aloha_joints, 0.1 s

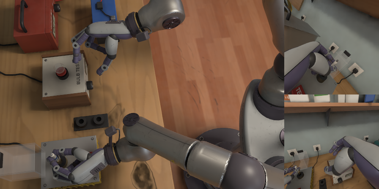R joints -13 25 77 156 -19 -128, 660 -66 294, 41 56 -72, 90 -37 22, 52, tips 16 17 137, 26 86 138, 5 85 138, -11 31 88. L joints -18 45 84 55 -51 18, 748 164 156, 92 -29 -27, -32 -94 -7, 7, tips 17 -39 137, 23 -62 138, 6 -62 137, -11 -28 71. Camera 488 310 988, 3 -39 -92, -100 -7 -1
[-0.309, 0.782, 1.460, 0.962, -0.889, 0.321, 0.06, 0.017, -0.039, 0.137, 0.023, -0.062, 0.138, 0.006, -0.062, 0.137, -0.011, -0.028, 0.071, -0.224, 0.433, 1.345, 2.724, -0.339, -2.237, 0.49, 0.016, 0.017, 0.137, 0.026, 0.086, 0.138, 0.005, 0.085, 0.138, -0.011, 0.031, 0.088]

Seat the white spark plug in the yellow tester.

[-0.305, 0.791, 1.465, 0.958, -0.889, 0.337, 0.00, 0.018, -0.049, 0.134, 0.022, -0.055, 0.136, 0.005, -0.058, 0.136, -0.011, -0.028, 0.071, -0.224, 0.433, 1.344, 2.724, -0.340, -2.237, 0.49, 0.017, 0.017, 0.137, 0.026, 0.086, 0.138, 0.005, 0.085, 0.138, -0.011, 0.031, 0.088]
